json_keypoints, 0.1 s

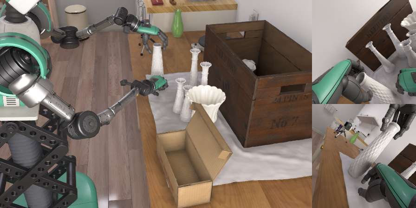R 581 139 22, 33 36 -87, 56 67 49, 5, tips 15 33 124, 15 61 126, 6 44 74, -10 40 66, -21 39 60. L 591 204 208, 30 0 -95, -94 19 -30, 51, tips 15 -14 124, 21 -79 125, 4 -80 125, -12 -81 122, -27 -86 109. Camera 274 -1199 858, 18 81 -55, 98 -22 0
{"right": {"points": [541.6, 95.4, 126.5, 574.4, 130.3, 15.8, 588.1, 146.8, 27.7], "thumb": [15.1, 32.8, 124.5], "index": [15.5, 60.8, 125.8], "middle": [6.1, 43.8, 74.1], "ring": [-10.0, 40.3, 66.0], "little": [-21.4, 39.3, 59.7]}, "left": {"points": [554.5, 204.5, 322.4, 557.6, 211.2, 197.5, 623.8, 197.7, 218.5], "thumb": [15.4, -13.9, 124.3], "index": [20.8, -79.4, 125.4], "middle": [4.3, -79.9, 125.3], "ring": [-12.3, -80.6, 121.5], "little": [-27.4, -86.4, 109.3]}}

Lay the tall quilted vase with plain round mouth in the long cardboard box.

{"right": {"points": [541.8, 95.4, 117.2, 574.4, 130.0, 6.2, 588.4, 147.0, 18.5], "thumb": [15.5, 32.6, 123.8], "index": [15.2, 61.8, 126.1], "middle": [6.0, 43.6, 73.8], "ring": [-10.1, 40.0, 66.5], "little": [-21.0, 39.2, 60.1]}, "left": {"points": [554.4, 204.4, 322.7, 560.9, 210.5, 198.9, 620.2, 198.4, 217.7], "thumb": [15.4, -17.9, 124.3], "index": [20.8, -74.3, 125.4], "middle": [4.3, -74.9, 125.3], "ring": [-12.3, -75.6, 121.5], "little": [-27.5, -83.0, 109.1]}}
